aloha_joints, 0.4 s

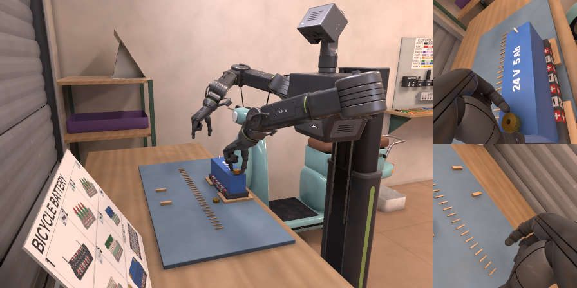R joints 121 68 -124 128 68 -52 50, 470 -222 164, 0 1 -100, 95 31 0, 44, tips 12 1 105, 13 78 105, 5 37 62, -8 34 56, -18 32 50. L joints 106 51 -118 125 76 -37 20, 436 89 116, 2 2 -100, -50 87 1, 17, tips 13 -18 105, 13 -60 105, 5 -36 57, -8 -34 50, -18 -34 46. Torso joints 716. Base. Camera 791 997 461, -29 -92 -26, -95 30 -1
[1.858, 0.886, -2.053, 2.185, 1.332, -0.643, 0.344, 0.22, 0.013, -0.018, 0.105, 0.013, -0.060, 0.105, 0.005, -0.036, 0.057, -0.008, -0.034, 0.050, -0.018, -0.034, 0.046, 2.108, 1.194, -2.160, 2.237, 1.185, -0.905, 0.875, 0.55, 0.012, 0.001, 0.105, 0.013, 0.078, 0.105, 0.005, 0.037, 0.062, -0.008, 0.034, 0.056, -0.018, 0.032, 0.050, 0.716, 0.000, 0.000, 0.000]

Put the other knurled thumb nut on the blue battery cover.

[1.870, 0.872, -2.045, 2.121, 1.473, -0.634, 0.180, 0.23, 0.013, -0.018, 0.105, 0.013, -0.060, 0.105, 0.005, -0.036, 0.062, -0.008, -0.033, 0.055, -0.017, -0.033, 0.049, 2.107, 1.193, -2.160, 2.236, 1.185, -0.904, 0.875, 0.55, 0.012, 0.001, 0.105, 0.013, 0.078, 0.105, 0.005, 0.037, 0.062, -0.008, 0.034, 0.056, -0.017, 0.032, 0.050, 0.716, 0.000, 0.000, 0.000]
